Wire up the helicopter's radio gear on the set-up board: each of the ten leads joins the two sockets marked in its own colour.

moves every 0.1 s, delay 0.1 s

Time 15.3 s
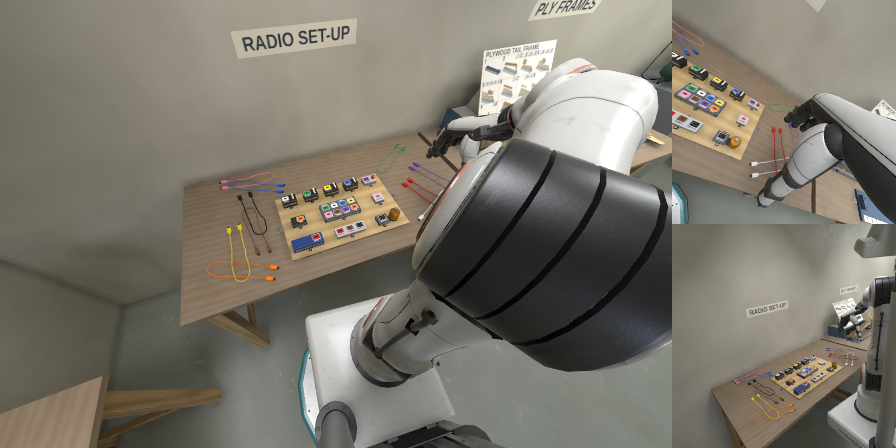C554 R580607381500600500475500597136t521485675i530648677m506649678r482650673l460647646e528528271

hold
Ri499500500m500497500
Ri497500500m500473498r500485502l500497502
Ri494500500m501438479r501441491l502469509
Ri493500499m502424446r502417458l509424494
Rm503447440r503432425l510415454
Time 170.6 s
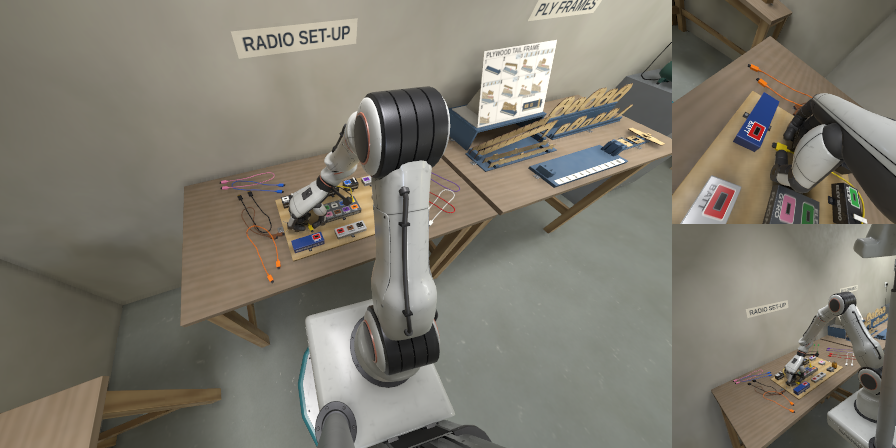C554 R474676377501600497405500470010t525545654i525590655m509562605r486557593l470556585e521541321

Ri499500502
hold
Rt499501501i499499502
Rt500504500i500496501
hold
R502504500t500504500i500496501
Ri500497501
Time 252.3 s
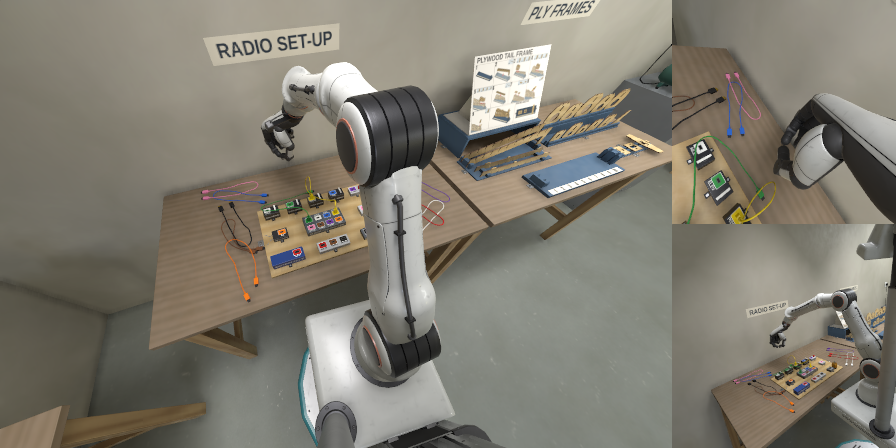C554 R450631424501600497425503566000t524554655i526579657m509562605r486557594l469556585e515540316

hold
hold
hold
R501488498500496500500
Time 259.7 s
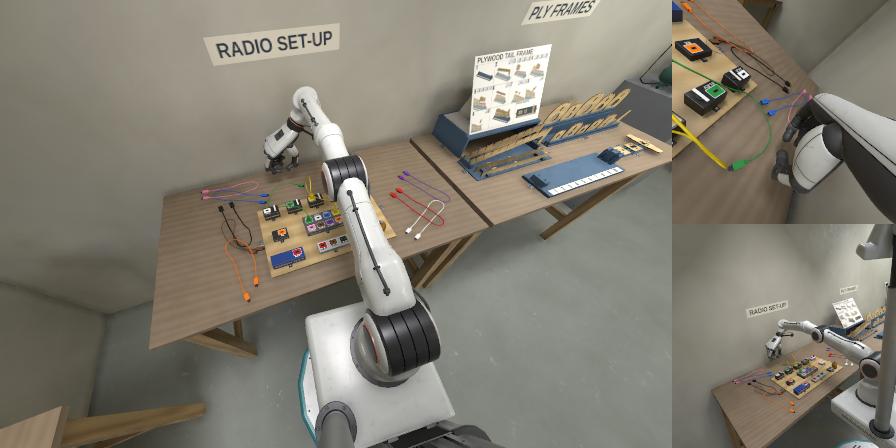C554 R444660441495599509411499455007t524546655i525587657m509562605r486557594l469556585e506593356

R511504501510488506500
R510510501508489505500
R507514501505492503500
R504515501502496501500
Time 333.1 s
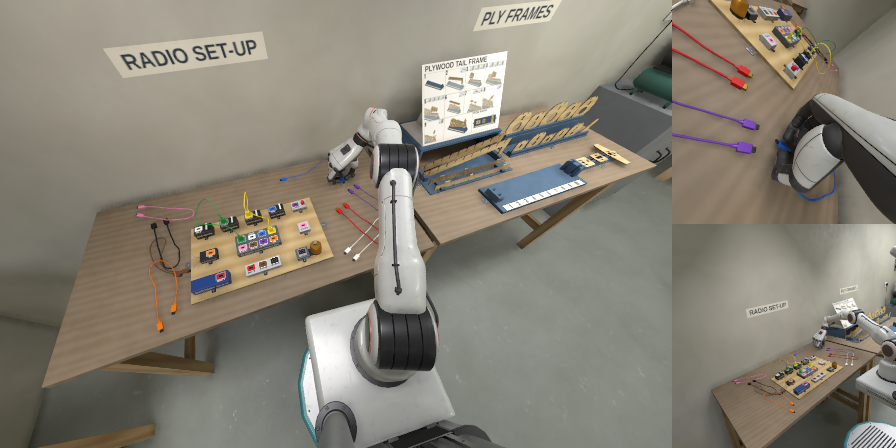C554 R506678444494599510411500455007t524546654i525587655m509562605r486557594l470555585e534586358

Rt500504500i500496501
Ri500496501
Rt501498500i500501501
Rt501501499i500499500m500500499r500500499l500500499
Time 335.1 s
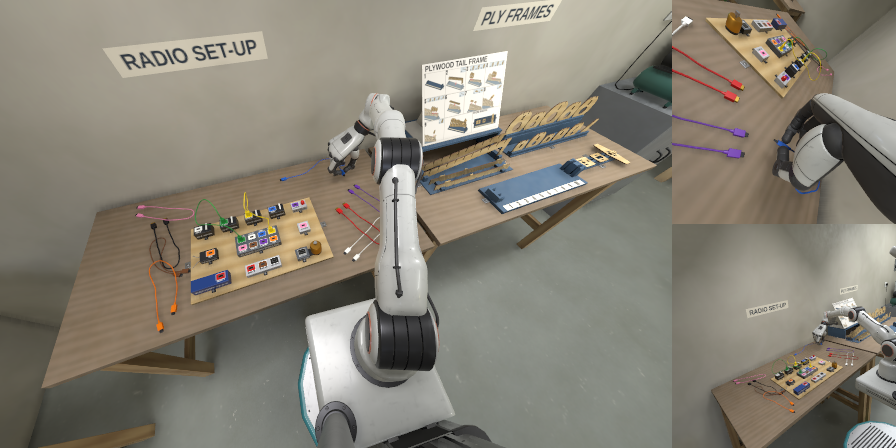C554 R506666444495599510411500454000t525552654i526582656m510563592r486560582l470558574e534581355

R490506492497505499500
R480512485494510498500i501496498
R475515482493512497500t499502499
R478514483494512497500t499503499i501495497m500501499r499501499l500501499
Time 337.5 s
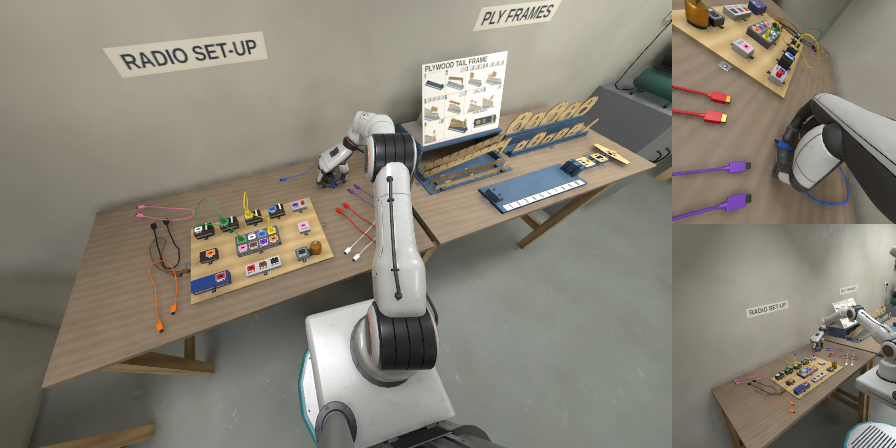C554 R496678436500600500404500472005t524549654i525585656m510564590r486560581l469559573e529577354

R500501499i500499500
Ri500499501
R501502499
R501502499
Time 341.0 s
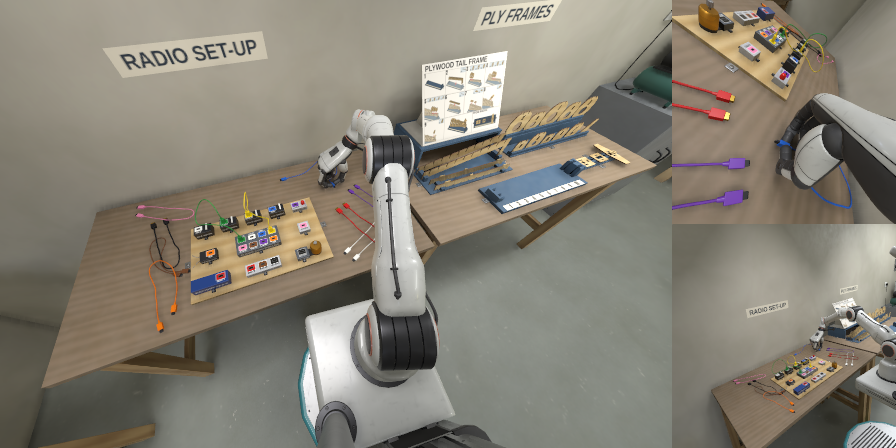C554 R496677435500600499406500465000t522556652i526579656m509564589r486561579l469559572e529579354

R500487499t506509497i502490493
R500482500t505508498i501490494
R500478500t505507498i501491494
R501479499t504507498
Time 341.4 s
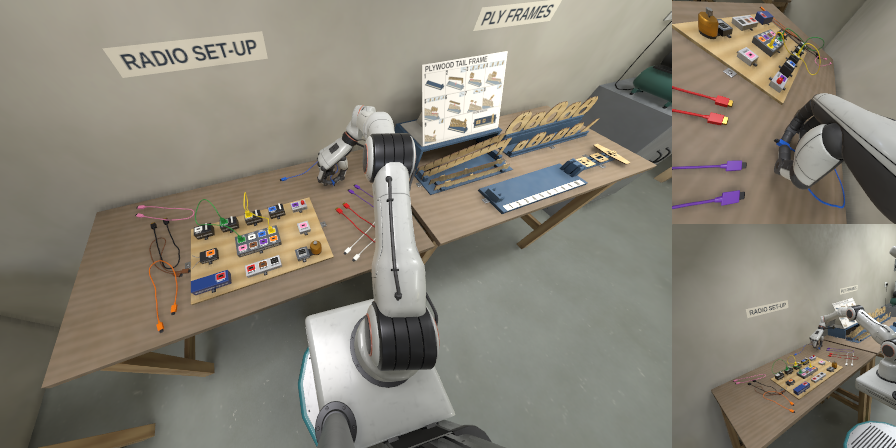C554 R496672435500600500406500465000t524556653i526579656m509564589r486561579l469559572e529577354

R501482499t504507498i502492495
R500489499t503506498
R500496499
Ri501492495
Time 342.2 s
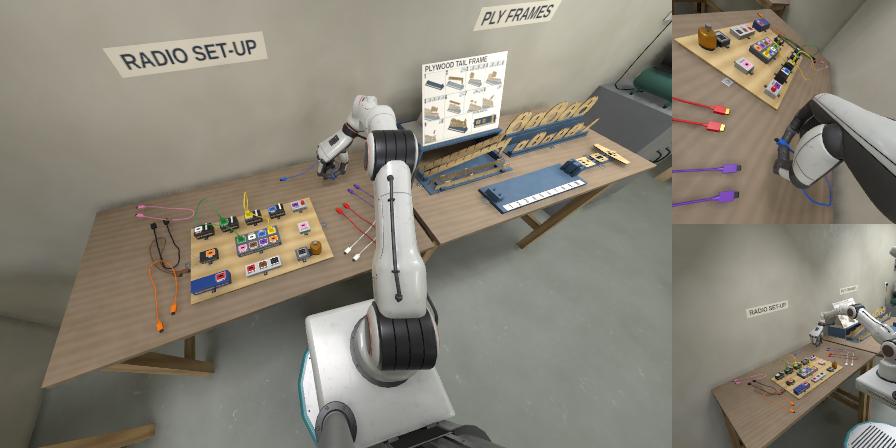C554 R496665435500600499406500465000t525555654i526579656m509564589r486561579l469559572e529574352

R491457497499500500500
R488448496497500499500
R485447490495500498500
R483452482495500498500
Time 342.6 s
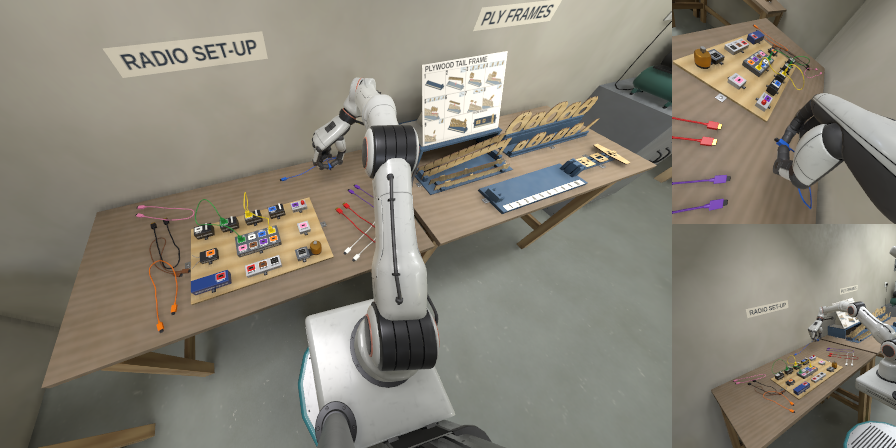C554 R492648434501600498406500465000t525555654i526579656m509564589r486561579l469559572e527570350

R485469473495500498500
R487484467495500498500
R489498466495500499500
R491506466495500499500
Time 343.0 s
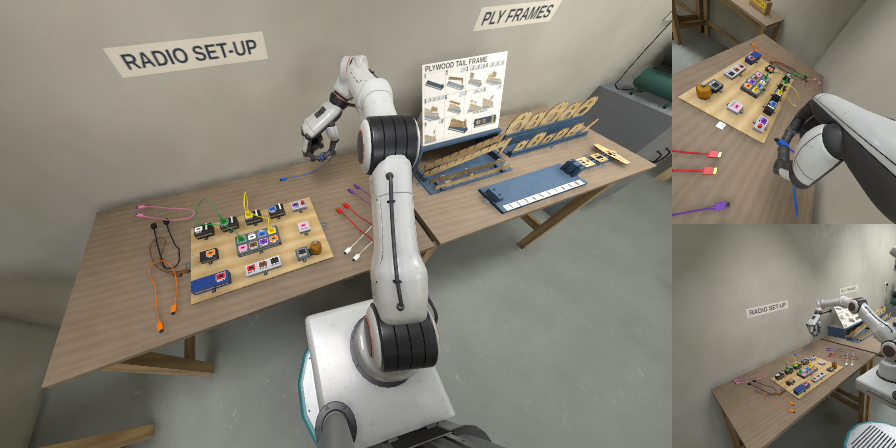C554 R486634423504600492406501465000t525555654i526579656m509564589r486561579l469559572e524561343

R492511464495500499500
R491514462495500498500
R491517460494500498500
R491519459494500498500
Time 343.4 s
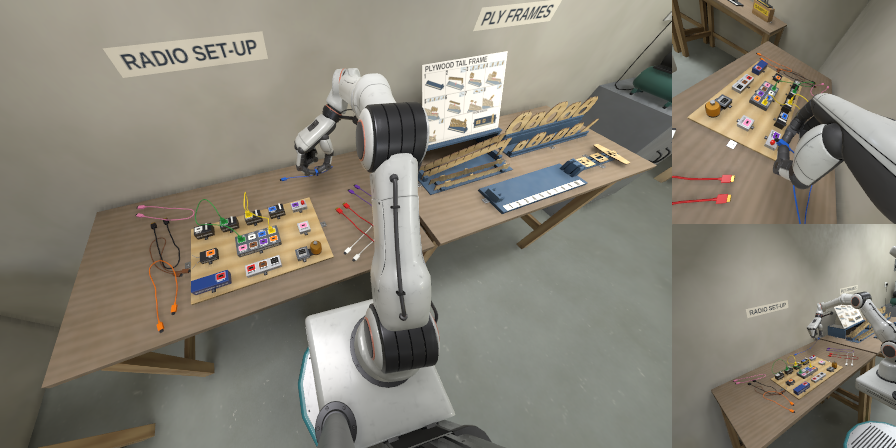C554 R481639406507598484406501465000t525555654i526579656m509564589r486561579l469559572e522550333

R491520457495500499500
R491522455495500499500
R490525455495500499500
R489528454495500499500
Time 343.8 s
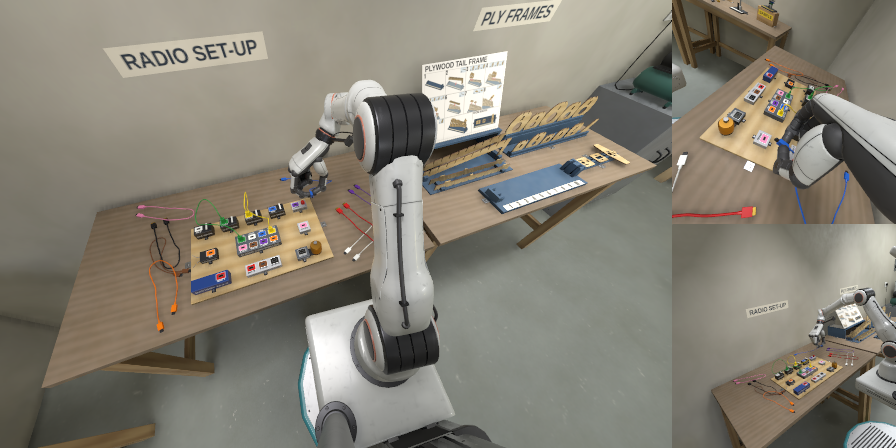C554 R478648389509597477406501465000t525555654i526579656m509564589r486561579l469559572e521546327

R491531461496500499500t502505499
R492533467
R494528478499500500500
R497520487
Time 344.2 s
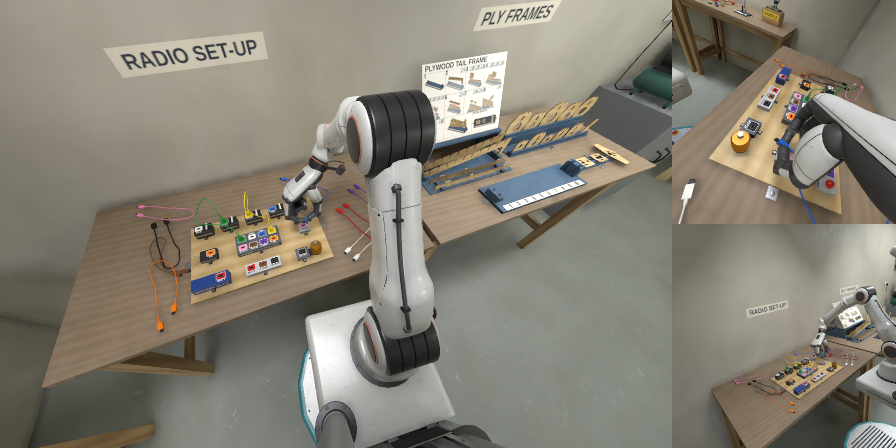C554 R473663370511595472406501465000t525554654i526579656m509564589r486561579l469559572e518544324

R499510494500500501500
hold
hold
hold
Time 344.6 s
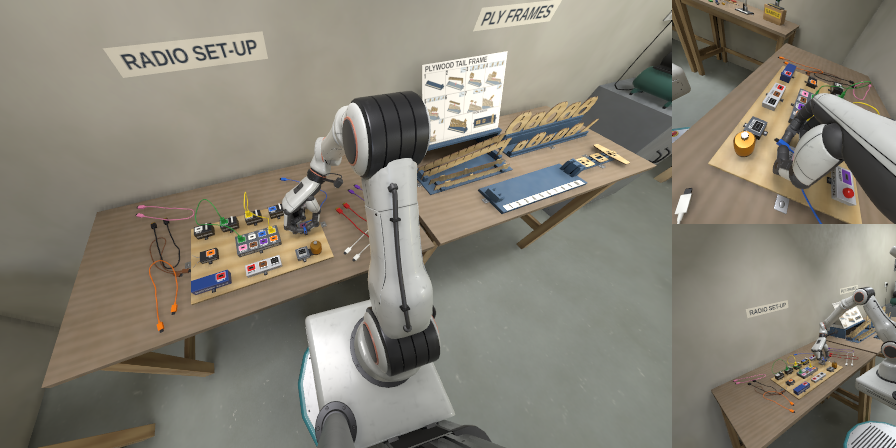C554 R472668368511595471406500465000t525554654i526579656m509564589r486561579l469559572e517544324

R502505499
R502511499t501505499i501493496
R501511499
R501508499t501504499i501494496
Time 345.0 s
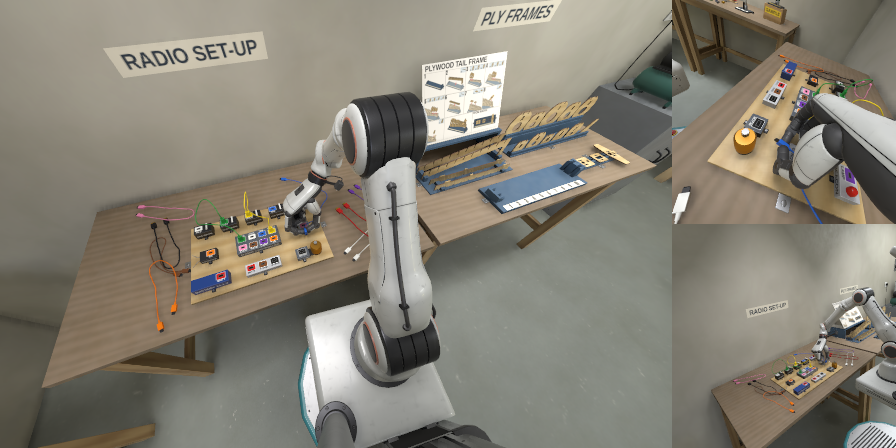C554 R472671368511595471406500465000t525554655i526579656m509564589r486561579l469559572e517545325

R501506500
R501505501
R500504502i501495497
R499504502
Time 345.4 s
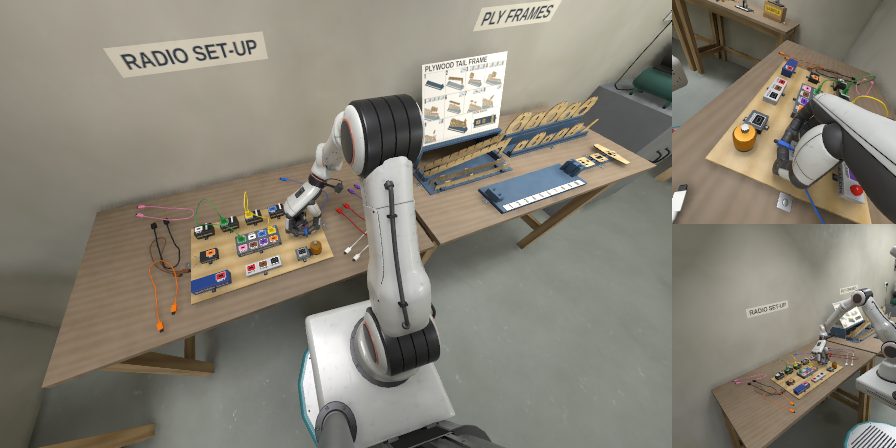C554 R472674368511595471406500465000t526554655i526578655m509564589r486561579l469559572e517547328

R500504502
R501503500t499504498
R501504500
R500503500
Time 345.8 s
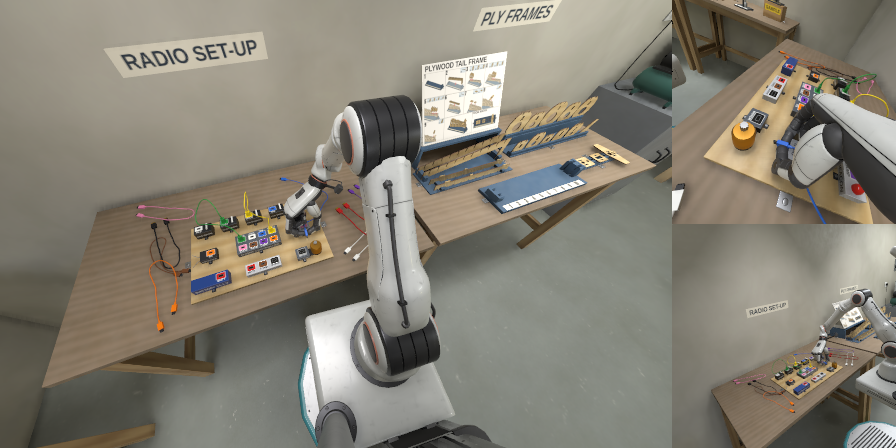C554 R472675369511595472406500465000t527554655i526578654m509564589r486561579l469559572e516548328

hold
hold
R501501500
Rt498508497i501494498m500500501r499500501l500500501
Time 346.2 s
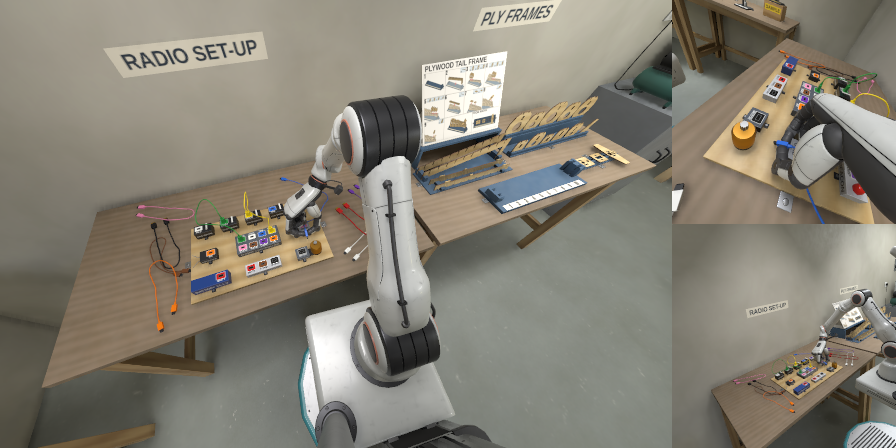C554 R472675368511595472406500465000t527553655i526578654m509564589r486561579l469559572e516548328

Rt499515493i502488494m500499502r500499502l501499502
Rt501522488i504481489l501500501
R500497500t501522488i504481488m501500500r500501500
R500494499m500501499r499501499l500501499
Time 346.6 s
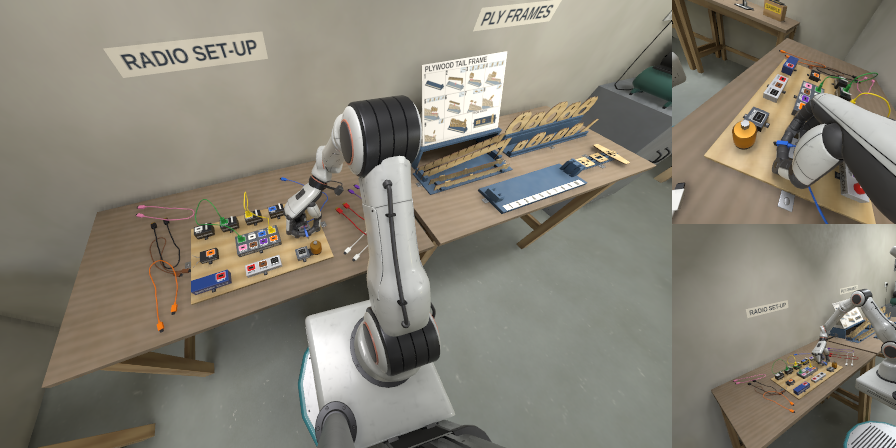C554 R472676368511595472406500465000t527555654i526578655m509563591r486560581l469559574e516548328

R500487497i504481488r499501498
R501480496
R501473496m500500499
R500468498500501500500
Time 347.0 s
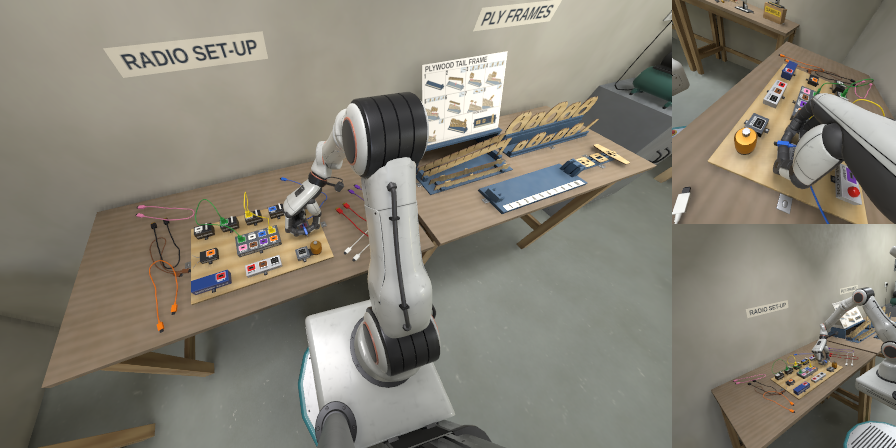C554 R473668367511595472406500465000t525555654i527578655m509564590r485561580l469560573e518544323

R497463499503504498500
R494461499506508496500
R490464497509511495500
R488471497511514494500
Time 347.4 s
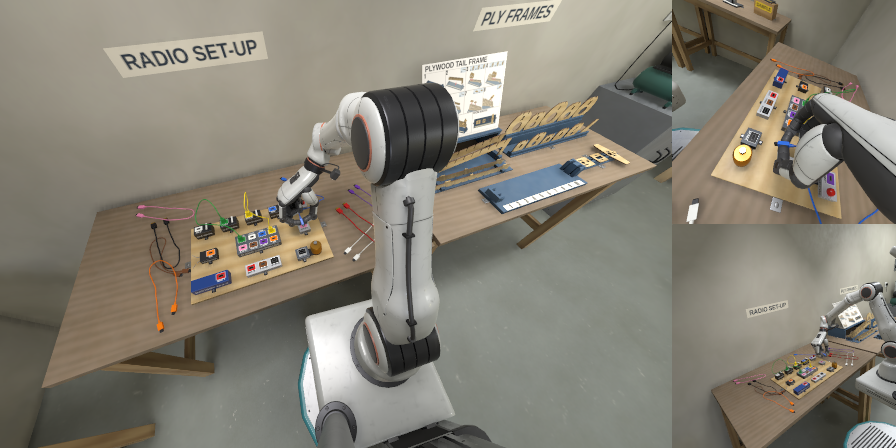C554 R470652367512597479403507476000t525555654i527578655m509564589r485561580l469560573e520536309

R487477498513515494500
R486482498514516494500
R485487497513516494500
R486490497512514494500
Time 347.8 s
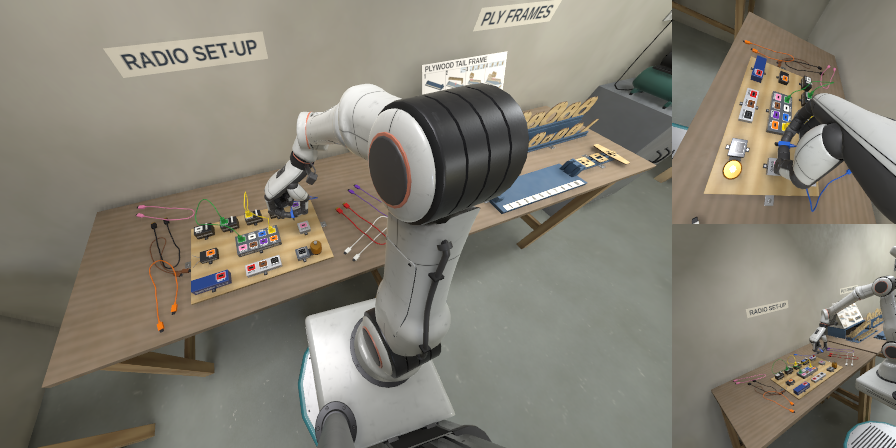C554 R464645367518598492402518500000t525555654i527578655m509564589r485561580l469560573e523531295

R487494498512513494500
R488495499511512495500
R489497499510510496500
R490498499510510497500
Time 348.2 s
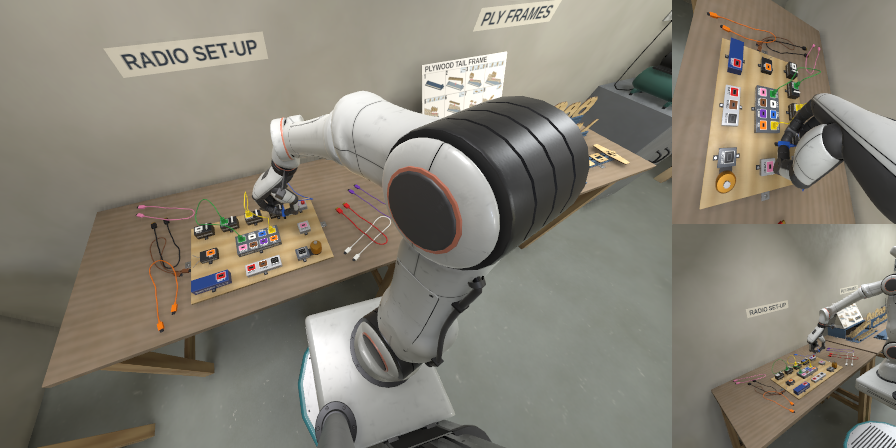C554 R458642367527596505407525525000t525555654i527578655m509564589r485561580l469560573e526529283

R491499499509509496500
R492498499508508496500
R492499499507508497500
R491500499507509497500
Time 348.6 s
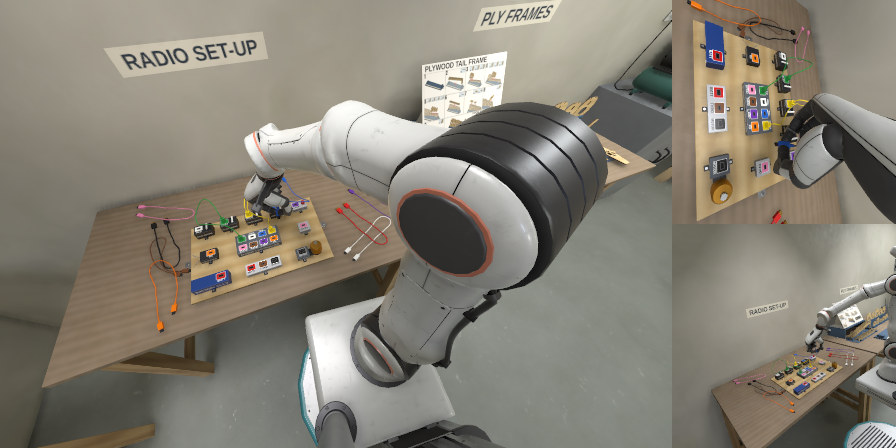C554 R455641368534593512413526541000t525555654i527578655m509564589r485561580l469560573e526528281

R491500499508509497500
R491500499508508496500
R491501499508509496500
R490502500508510496500
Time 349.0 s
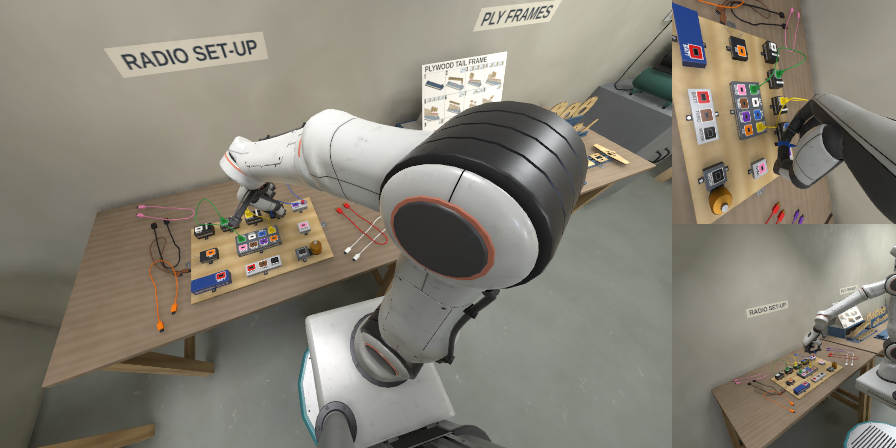C554 R451642368540590516419526553000t525555654i527578655m509564589r485561580l469560573e524528281

R489503499509511495500
R488504499511512495500
R485505500512514494500
R484508500513515493500
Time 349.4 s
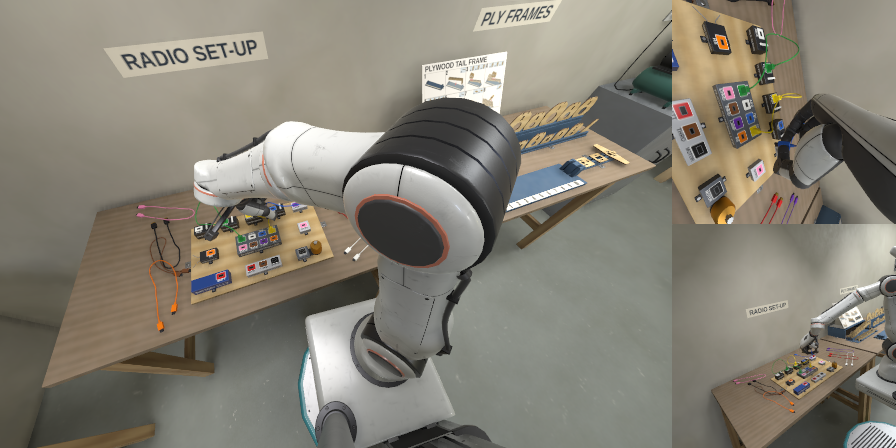C554 R446643368549585521432522570000t525555654i527578655m509564589r485561580l469560573e518530284

R483510500514515493500
R485512500514515494500
R487515500512514494500
R489519500510512494500
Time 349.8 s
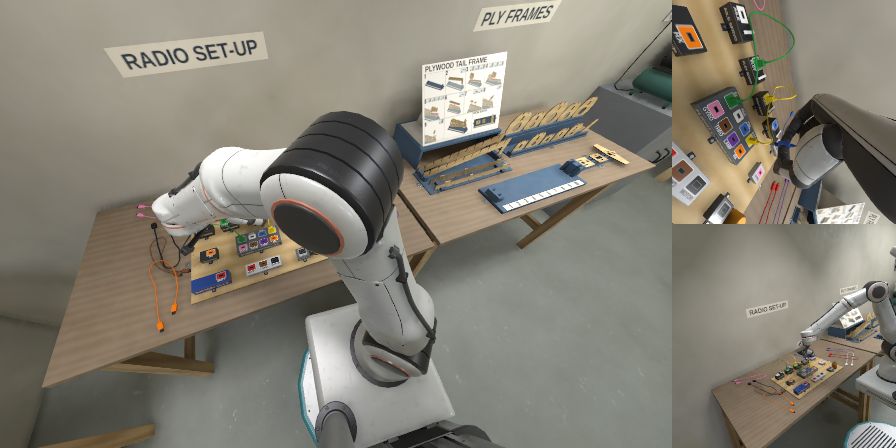C554 R440647368562575523453512587000t525555654i527578655m509564589r485561580l469560573e501535290

R491523500508510495500
R493527500506508496500
R497527500504504497500
R499523500
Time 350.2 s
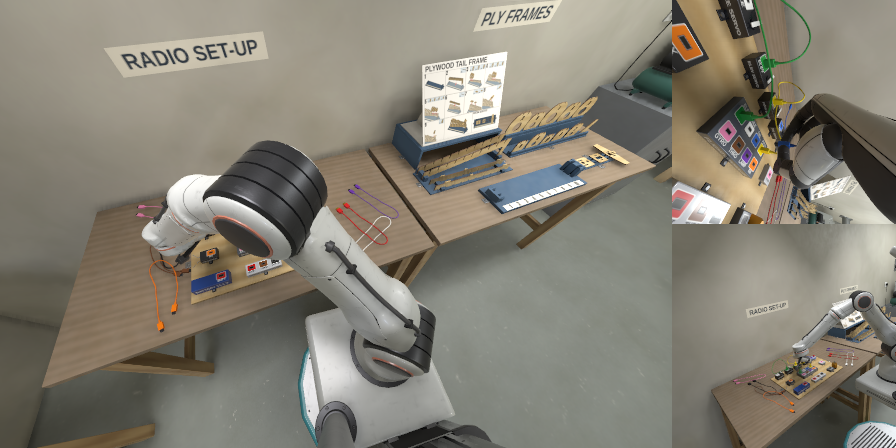C554 R436659368570568522467504594000t525555654i527578655m509564589r485561580l469560573e481546295

R501513499
hold
hold
R501499500
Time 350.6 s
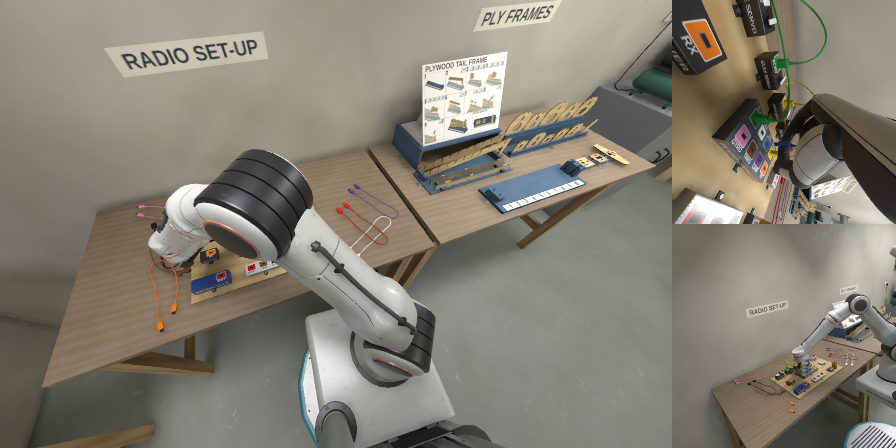C554 R436663368570568522466504594000t525555654i527578655m509564589r485561580l469560573e479548295

hold
hold
R502499500
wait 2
R501500500
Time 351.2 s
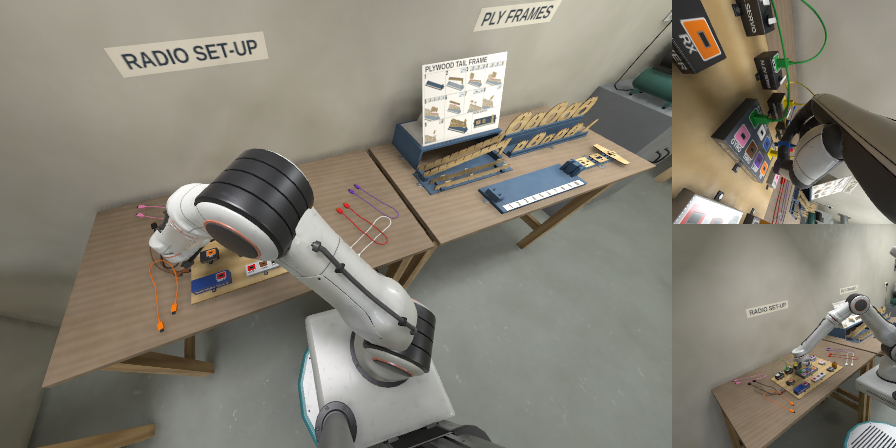C554 R436663368570568522466504594000t525555654i527578655m509564589r485561580l469560573e480548295

hold
R501499500
hold
hold
Rt503522488i504481489
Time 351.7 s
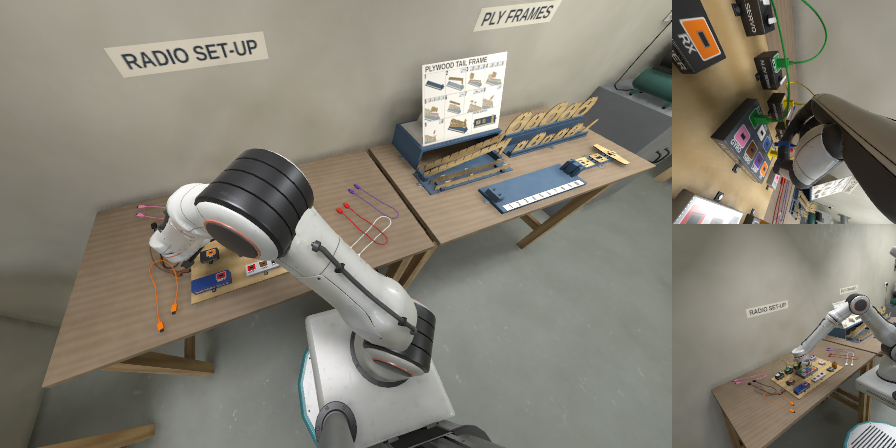C554 R436663368570568522466504594000t525555654i527578655m509564589r485561580l469560573e480548296

hold
R501501499502500501500
R502504497506501503500
R503507495508502504500
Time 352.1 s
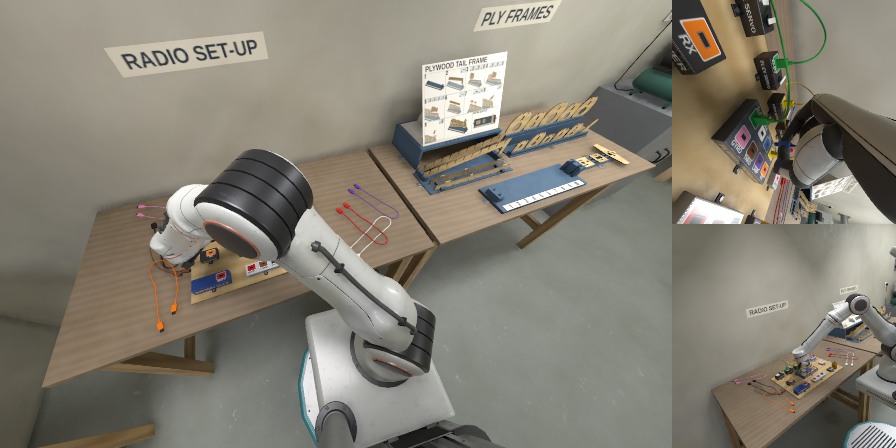C554 R436663368569568524466501594000t525555654i526578655m509564589r485561580l469560573e479548295

R502506496507502503500
R502504498505501501500
R501503499
R501503499
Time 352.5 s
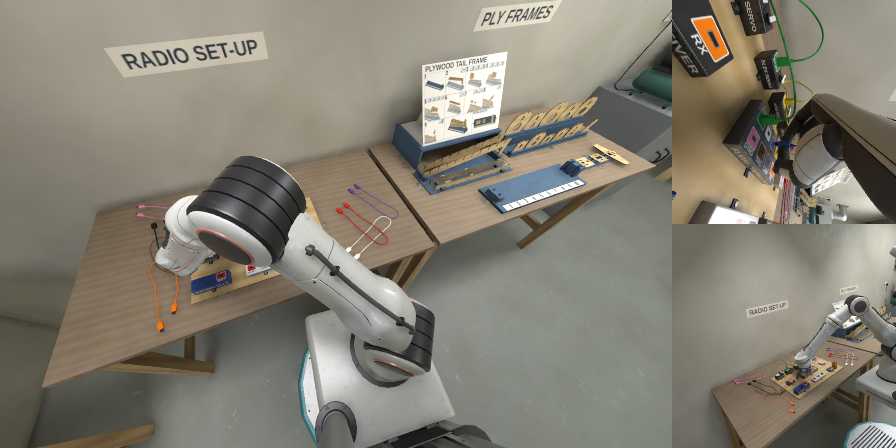C554 R436666367568568528469492595000t525555654i526578655m509564589r485561580l469560573e477549294

R501504499
R501504500
hold
hold
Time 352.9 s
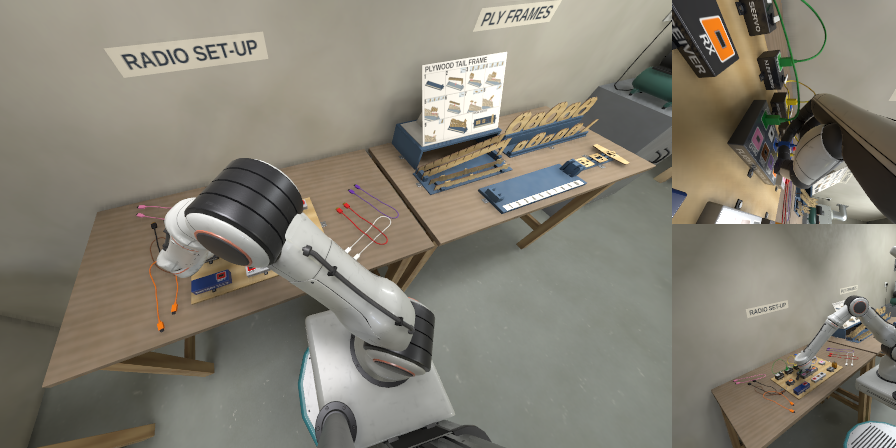C554 R436667367568568529469491595000t524556654i526578655m509564589r485561580l469560573e476550294

R502502500503503502500
R502502499505506504500
R502502500502505505500
R503502500500503504500
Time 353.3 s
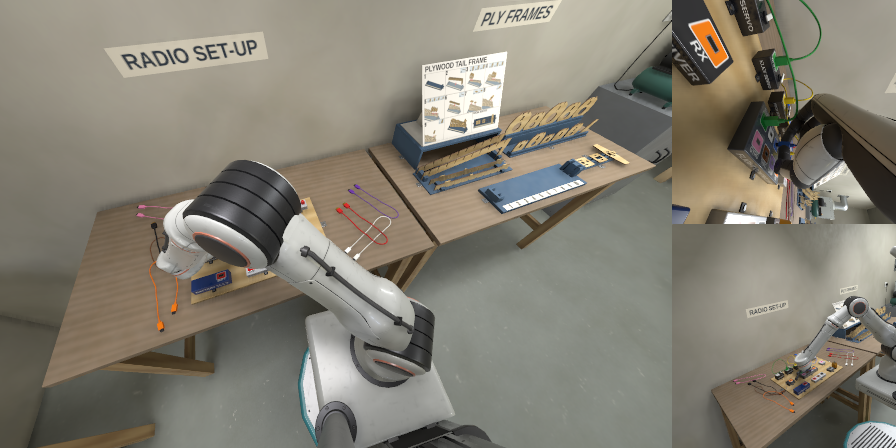C554 R436667367565571527475486596000t523555654i526578655m509564589r485561580l469560573e476550294

R502503500502498501500
R501503499505493498500
R501503499503491495500
R501503500499492494500
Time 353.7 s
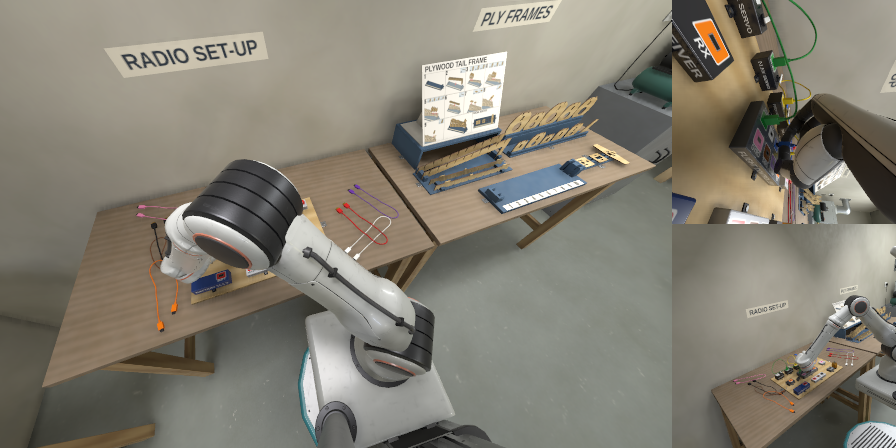C554 R436667367564569534469483593000t523556654i526578655m509564589r485561580l469560573e476550294

R501504501495496496500
R502504501494500499500
R502505501498505502500
R502506500502507503500
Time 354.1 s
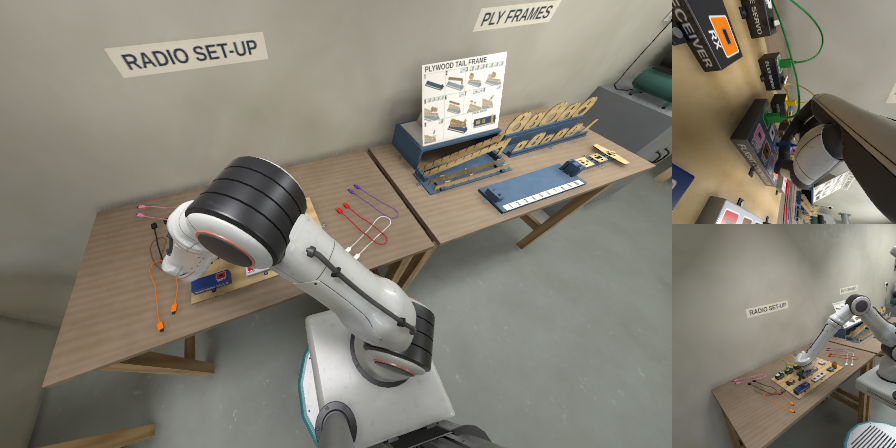C554 R436668367565569532467488594000t523556654i526578655m509564589r485561580l469560573e477549294

R502506499502504501500
R502506499501500499500
R502506500
hold
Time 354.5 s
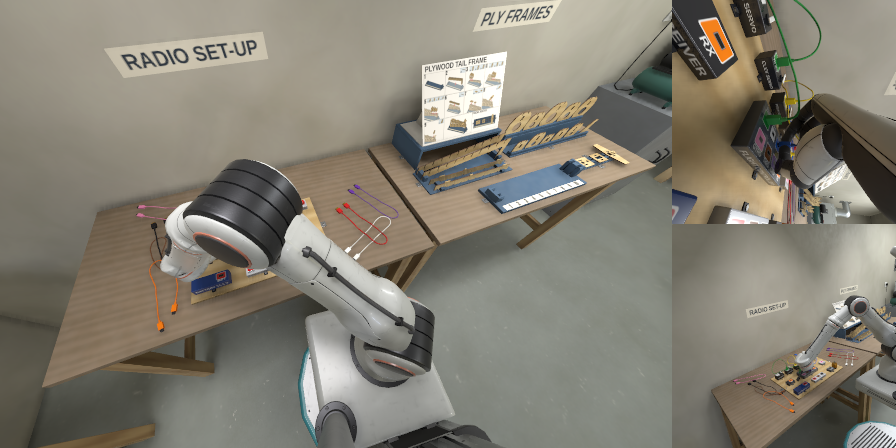C554 R436669367565570532469486594000t523556654i526578655m509564589r485561580l469560573e476550294

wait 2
R502504500
hold
R502505500
R502506500
hold
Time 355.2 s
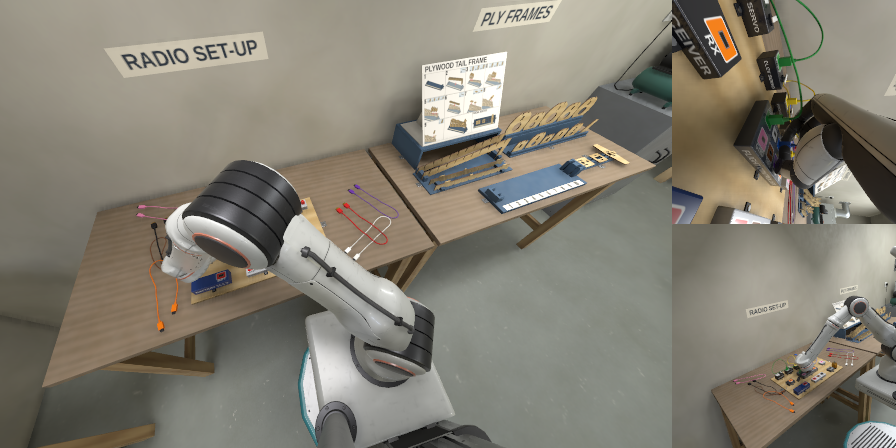C554 R436669367565569532469486594000t523556654i526578655m509564589r485561580l469560573e475550294

hold
R502503500
R502501500
hold
R502501500
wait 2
R501500500t504518490i504484491l500500499
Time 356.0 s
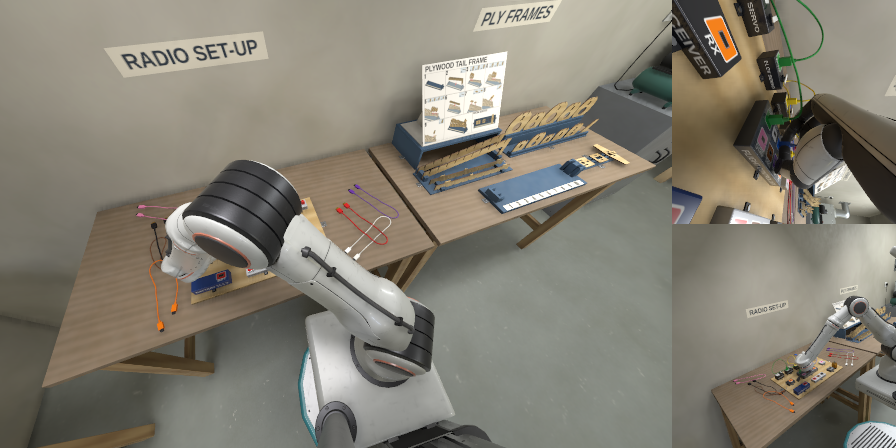C554 R436669367565569532469486594000t523556654i526578655m509564589r485561580l469560573e476550294

R501499501t503514493i502487494m500500499r500501499
Rt503510495i502491496
Rt502508496i501493497l501500500
R501499500t501507496i501495497
R501497500t501506497i501496498m500500501
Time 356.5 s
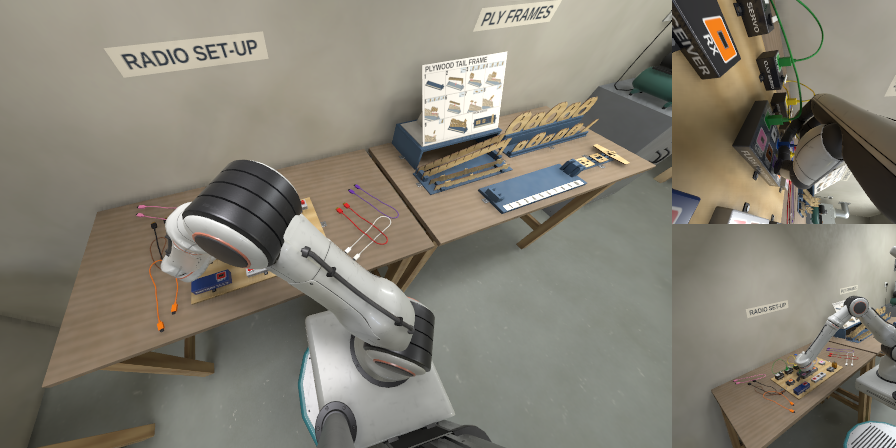C554 R436668367565569531469486594000t524554654i526579656m509564588r485562579l468560572e476550294

Rt501505497
Rt501505498i501496499
Rt500505498i500497499
Rt500504498
Rt500503498i500498499
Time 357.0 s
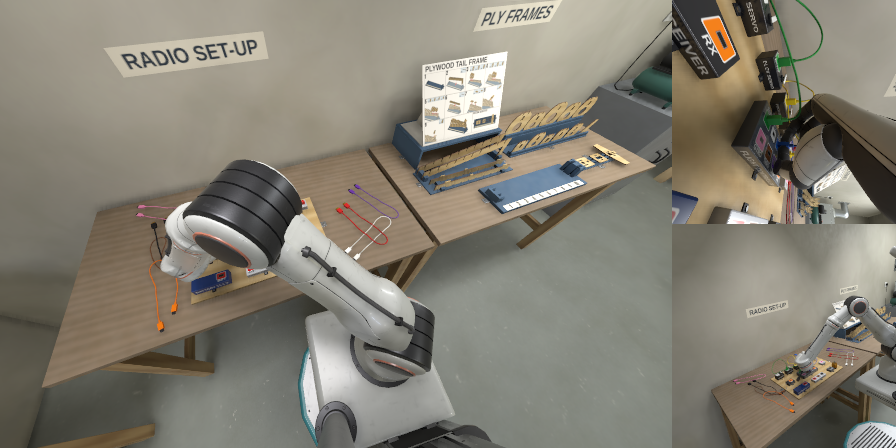C554 R436668367565569532469486594000t524554655i526579656m509564589r485562579l468560572e476550294

R501499500t500501499i500499499
Rt500499500i500501500
hold
R499498499t500499500i500502500
R495496497t500498500i500503500
R490492494t500494500i500506500m500499503r500499502l500499502
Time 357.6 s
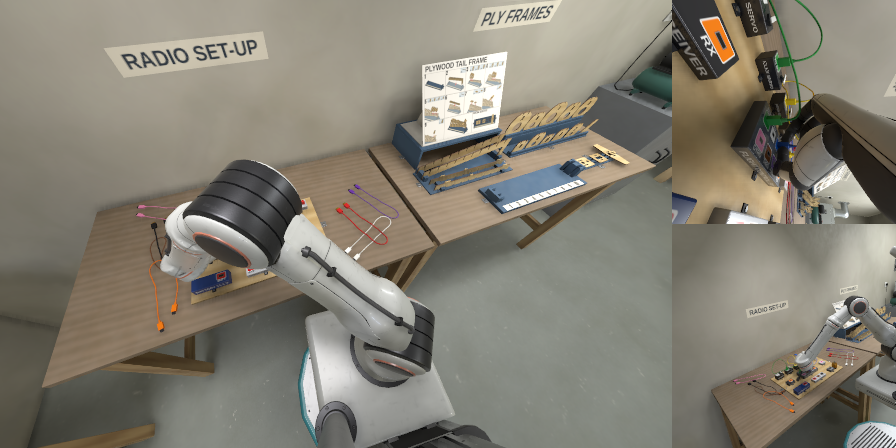C554 R436668367565569531469486594000t524552655i526580656m509564589r485562579l468560572e476550294

R485486492t500493499i499506500m500499508l501496504
R482480491t500496499m500497510r500497508l501498506
R486474494i499502500m500499510r500498505l502497505
R491468498500501501500m500500507r500498509l501499507
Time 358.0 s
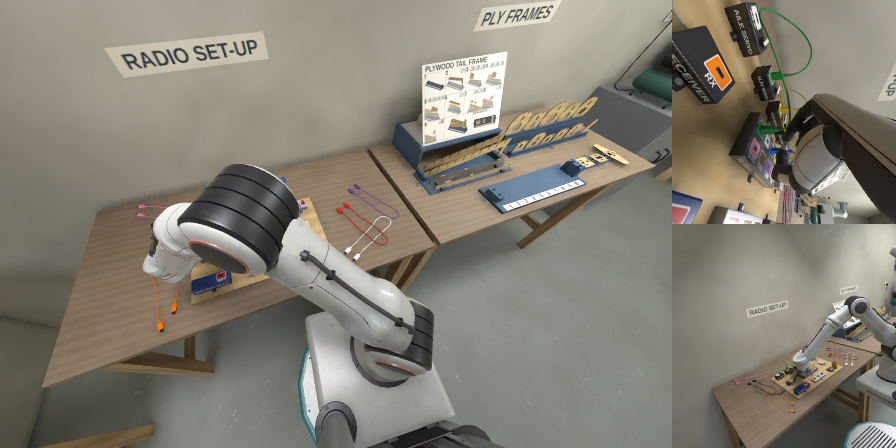C554 R429662364565569532469486594008t524545654i525587656m509562597r486560583l469557576e476550292

R492457504499504505500m500500503r500499507
R493449511499507508500m500500503r500499506l500501504
R501454528499509511500l501500502
R510466545499510514500l501500502
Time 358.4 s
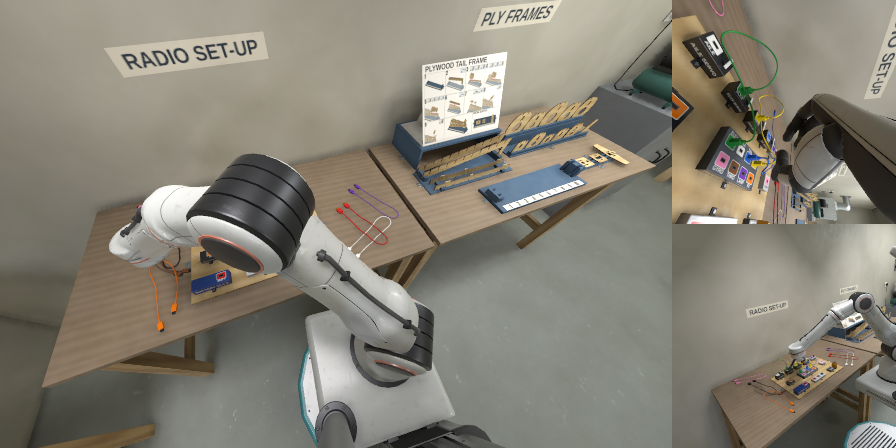C554 R425645366562574528475485596008t524545654i525588656m509561603r486557592l469556583e482545291

R517478555499511516500
R520485557499512517500
R522492557499513517500
R523498557499513518500
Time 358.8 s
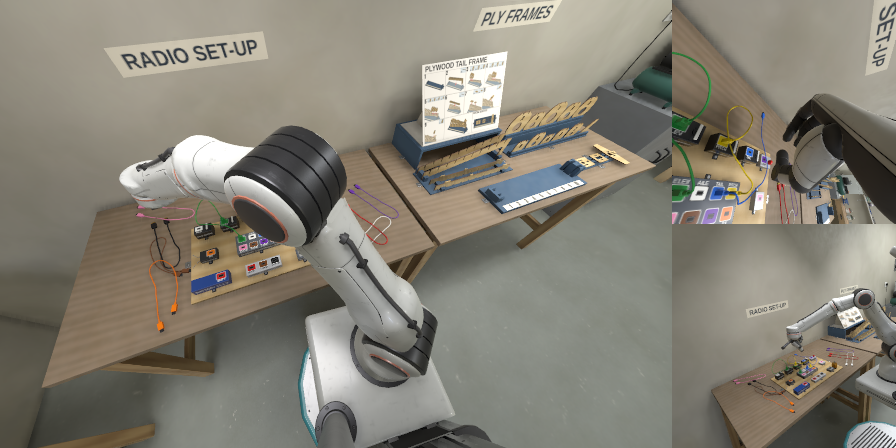C554 R430634390545588514499485599008t524546654i525588656m509561605r486557594l470556585e491542301

R524506557499514519500
R524512554500513518500
R524521551500512517500
R524530547500512517500
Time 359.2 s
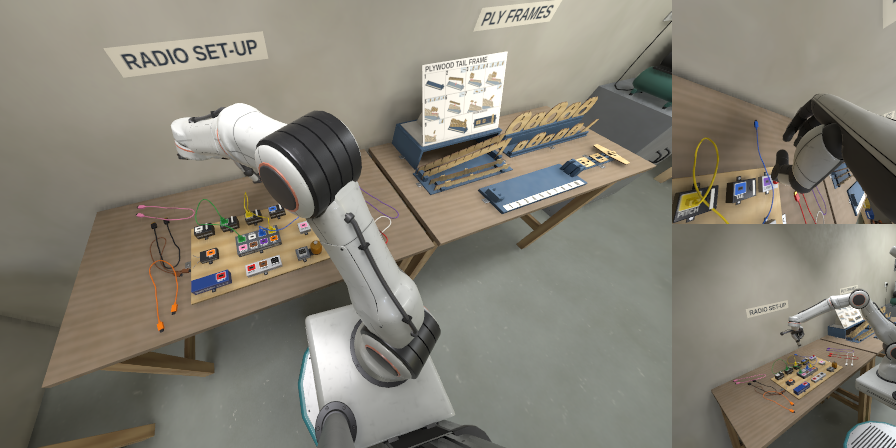C554 R438638414521598504523491597008t524546654i525588656m509561605r486557594l470556585e494545312

R523538541500511515500
R522542536501510513500
R520542532501507510500
R517539528501504507500
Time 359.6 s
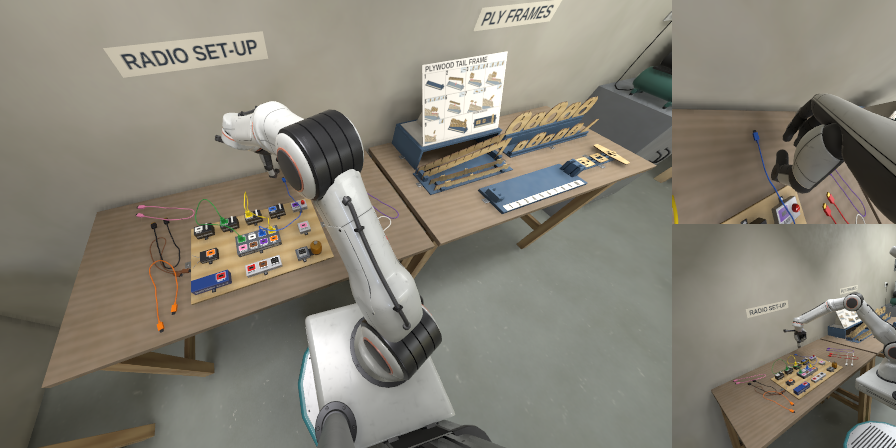C554 R447655432501600501539499592008t524546654i525588656m509561605r486557594l470556585e496552324

R513531521
R509522514501501501500
R504511506
hold
